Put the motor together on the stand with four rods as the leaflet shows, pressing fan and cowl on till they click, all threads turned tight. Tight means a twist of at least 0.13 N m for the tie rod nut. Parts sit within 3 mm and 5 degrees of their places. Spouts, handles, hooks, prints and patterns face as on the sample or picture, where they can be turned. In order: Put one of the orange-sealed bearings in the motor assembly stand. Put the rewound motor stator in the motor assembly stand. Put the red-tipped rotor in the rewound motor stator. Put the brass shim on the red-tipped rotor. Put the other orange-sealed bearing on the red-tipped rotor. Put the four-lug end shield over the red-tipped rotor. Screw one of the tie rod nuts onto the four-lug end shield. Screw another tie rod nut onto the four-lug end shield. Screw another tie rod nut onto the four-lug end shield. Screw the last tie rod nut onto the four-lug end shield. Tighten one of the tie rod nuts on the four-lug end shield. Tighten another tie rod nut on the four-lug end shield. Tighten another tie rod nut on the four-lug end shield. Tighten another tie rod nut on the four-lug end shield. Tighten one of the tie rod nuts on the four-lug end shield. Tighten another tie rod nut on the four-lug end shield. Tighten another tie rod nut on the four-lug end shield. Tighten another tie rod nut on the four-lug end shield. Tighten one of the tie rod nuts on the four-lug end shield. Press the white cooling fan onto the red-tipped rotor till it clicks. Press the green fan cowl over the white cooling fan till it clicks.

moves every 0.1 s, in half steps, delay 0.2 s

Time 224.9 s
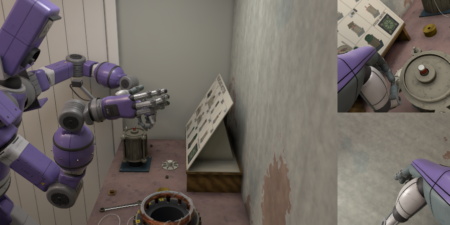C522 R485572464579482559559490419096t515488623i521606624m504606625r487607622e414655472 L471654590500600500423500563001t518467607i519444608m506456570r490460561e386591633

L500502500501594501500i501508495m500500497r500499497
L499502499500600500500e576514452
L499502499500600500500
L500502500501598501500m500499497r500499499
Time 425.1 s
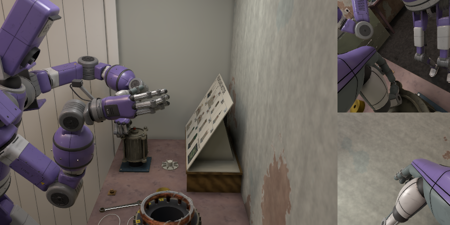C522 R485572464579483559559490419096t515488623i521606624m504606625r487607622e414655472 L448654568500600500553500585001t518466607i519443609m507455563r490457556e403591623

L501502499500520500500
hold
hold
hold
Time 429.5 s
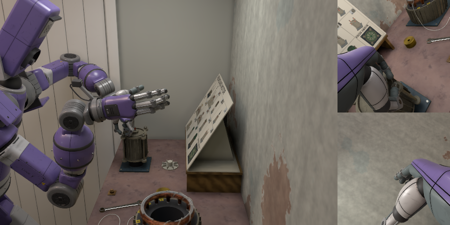C522 R485572464579482559559490420096t515488623i521606624m504606625r487607622e415655472 L449653569500600500415500553009t517470607i517435608m506456574r490459566e378590636

L500506500500502500500
hold
hold
Lt500497500i500503500
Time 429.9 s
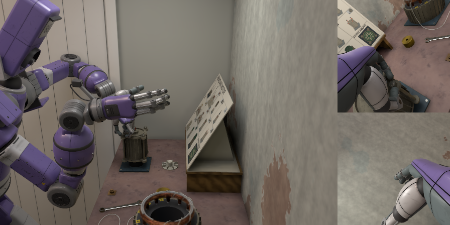C522 R485572464579483559559490420096t515488623i521606624m504606625r487607622e415655472 L449655569500600500416500555009t517470607i517435608m506456574r490459566e379591636

Lt500495500i501505500
Li501505500
Lt500499500i501505500
Lt500503500i500505500
Li500505500
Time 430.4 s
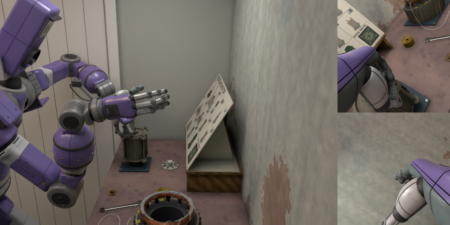C522 R485572464579482559559490420096t515488623i521606624m504606625r487607622e415655472 L448655569500600500416500555004t517467607i518440608m506456574r490459566e379591636

Li500505500
Lt501495498i501504497
Lt502485493i503511492m500500497r500500498
Lt502478488i504518486r500500497
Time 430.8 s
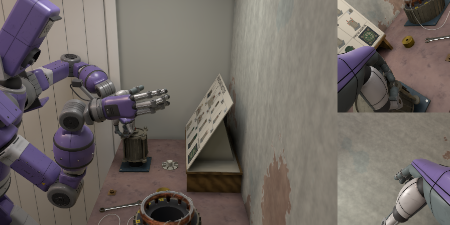C522 R485572464579482559559490419096t515488623i521606624m504606625r487607622e415655472 L449655568500600500416501555005t517470607i518444609m506456574r490459566e379591636

Lt503478487i505520485m500500497
Lt503477486i505522484m500500497r500500497
L500500500m500500497r500500497
Li505522483m500500497
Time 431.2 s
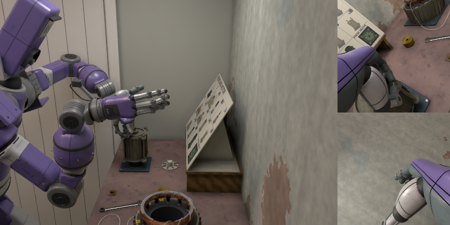C522 R485572464579482559559490420096t515488623i521606624m504606625r487607622e415655472 L449655569500600500416501555001t518467606i519444608m506456571r490459563e379591636

Lm500500497r500499497
hold
Lm500500497r500499497
hold
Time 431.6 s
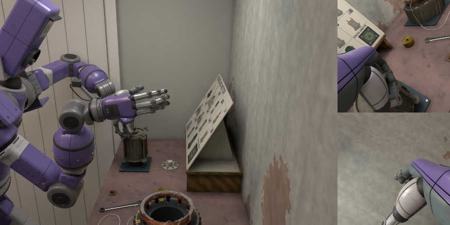C522 R485572464579482559559490420096t515488623i521606624m504606625r487607622e415655472 L449655569500600500416501555001t518466607i519444609m506456567r490459559e379591636

L500500500500508500500m500500497r500499498
L501500499500520500500
L501500499500528500500
L501500499500530500500
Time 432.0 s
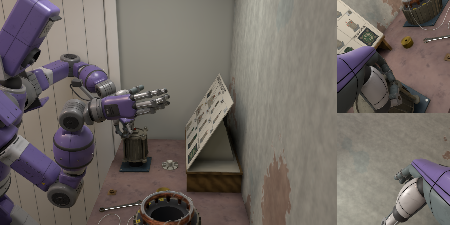C522 R485572464579483559559490420096t515488623i521606624m504606625r487607622e415655472 L449655569500600500419501558001t519466607i519444609m506456564r490458557e379591636

L501500499500530500500
L501500499500530500500
L501500499500532500500
L500502497500532500500
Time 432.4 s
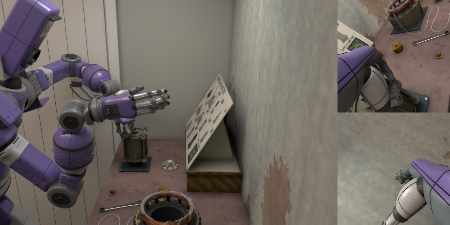C522 R485572464579483559559490420096t515488623i521606624m504606625r487607622e415655472 L449655569500600499433501575001t519466607i519444609m506456563r490457556e379591636

L500500497500522500500
L501500499500510500500
hold
hold
